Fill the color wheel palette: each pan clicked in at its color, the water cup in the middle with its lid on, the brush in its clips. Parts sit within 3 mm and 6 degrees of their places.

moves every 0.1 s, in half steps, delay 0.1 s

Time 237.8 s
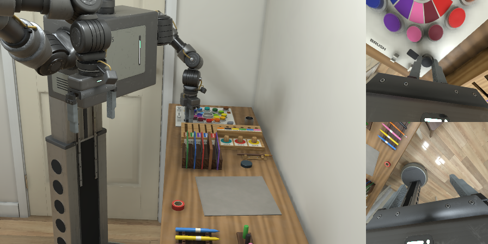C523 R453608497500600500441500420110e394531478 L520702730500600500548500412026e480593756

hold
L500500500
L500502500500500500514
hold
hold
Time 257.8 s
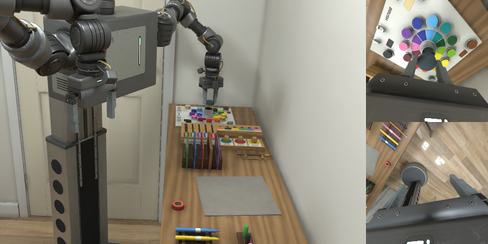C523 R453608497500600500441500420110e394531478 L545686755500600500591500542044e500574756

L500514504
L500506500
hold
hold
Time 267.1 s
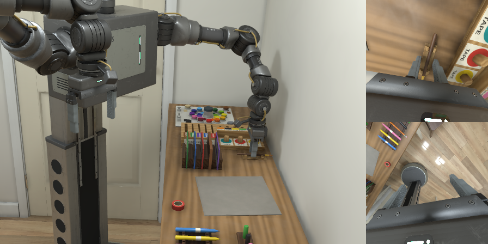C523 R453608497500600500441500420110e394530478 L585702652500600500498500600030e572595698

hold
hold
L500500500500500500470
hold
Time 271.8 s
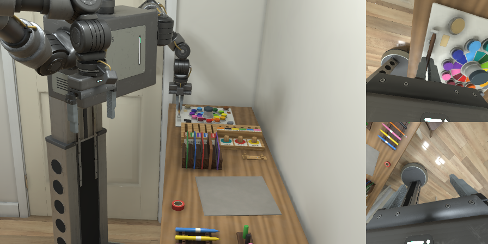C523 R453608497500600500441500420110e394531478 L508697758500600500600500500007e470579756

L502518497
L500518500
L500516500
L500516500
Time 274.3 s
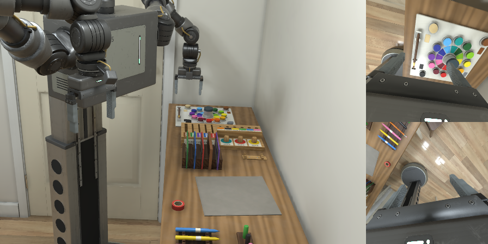C523 R453608497500600500441500420110e394530478 L521676763500600501600500500110e475565756

L553456524
L542466516
L526478511
L516486508
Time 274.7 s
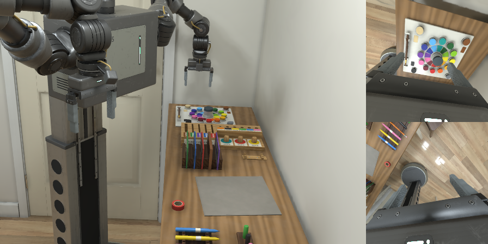C523 R453608497500600500441500420110e394530478 L531668767500600500600500500110e484560755

L510492504
L503496502
L502498501
hold
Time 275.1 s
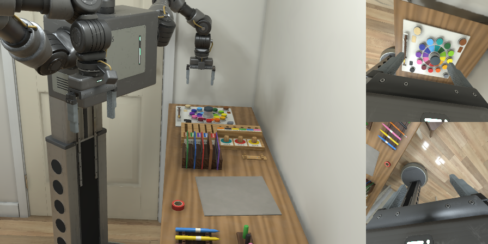C523 R453608497500600500441500420110e394530478 L533666768500600500600500500110e485559755

hold
hold
hold
hold
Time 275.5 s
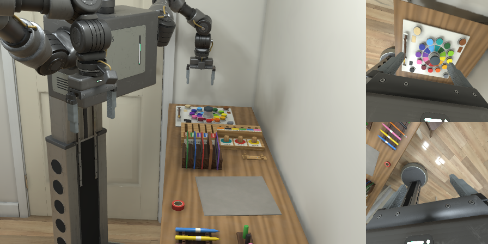C523 R453608497500600500441500420110e394530478 L533666768500600500600500500110e485559755

hold
hold
hold
hold
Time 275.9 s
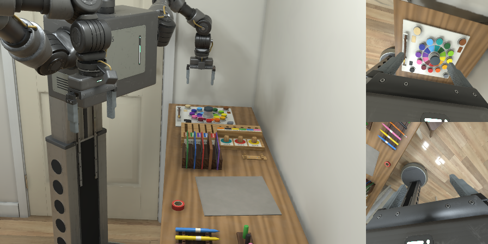C523 R453608497500600500441500420110e394530478 L533666768500600500600500500110e485559755

done
